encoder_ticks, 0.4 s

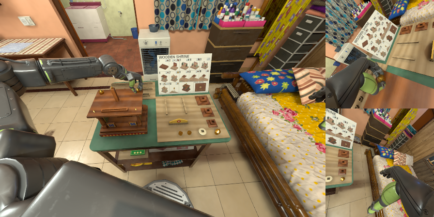R joints 102 73 -67 124 -101 101 -119, 410 -321 1182, 0 0 -100, 96 -26 0, 96, tips 15 -12 123, 21 106 124, 4 106 125, -13 107 122, -28 104 102. L joints 107 65 -119 99 83 -40 20, 533 323 979, 0 0 -100, -95 31 0, 16, tips 16 -31 124, 23 -63 125, 5 -63 125, -10 -43 56, -22 -42 51. Torso joints 453. Base. Head 18 50. Camera 96 24 1418, 61 20 -77, 31 -95 0
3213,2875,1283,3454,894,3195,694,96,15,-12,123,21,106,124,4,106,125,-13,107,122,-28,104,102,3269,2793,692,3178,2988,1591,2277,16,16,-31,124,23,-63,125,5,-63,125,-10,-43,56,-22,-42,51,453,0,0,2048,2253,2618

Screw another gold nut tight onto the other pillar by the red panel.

3212,2874,1285,3453,893,3196,693,96,15,-12,123,21,106,124,4,106,125,-13,107,122,-28,104,102,3093,2774,917,3008,3343,1467,1610,2,14,-53,116,22,-53,122,5,-51,120,-10,-42,56,-21,-42,51,453,0,0,2048,2253,2617
